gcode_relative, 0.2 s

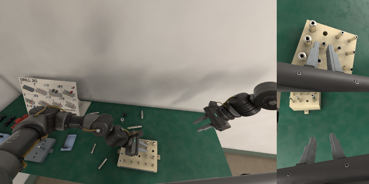R 350 -330 210, 0 58 -82, 100 0 0, 30. L 303 -53 82, -9 -65 -76, -99 13 1, 18. Base. Camera 130 -7 727, 68 -5 -73, -8 -100 0

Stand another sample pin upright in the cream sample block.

T2 G91 G1 X11.9 Y16.0 Z14.3 A2.1 B0.4 C0.4 S17.7
